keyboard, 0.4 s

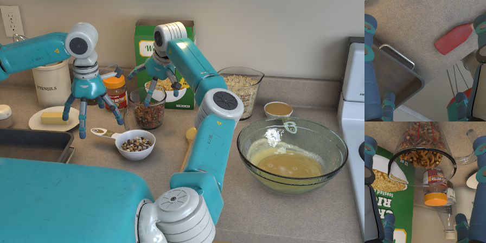R -98 649 1250, -28 87 40, -93 -34 11, 126, tips 0 -73 123, 72 0 123, 0 72 123, -72 0 123. L -240 627 1026, 0 100 0, 99 0 -17, 126, tips 0 73 123, 73 0 123, 0 -73 123, -73 0 123. Camera 811, -1 53 85, 100 2 0

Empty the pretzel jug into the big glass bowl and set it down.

R> a14 f48 w25 i1
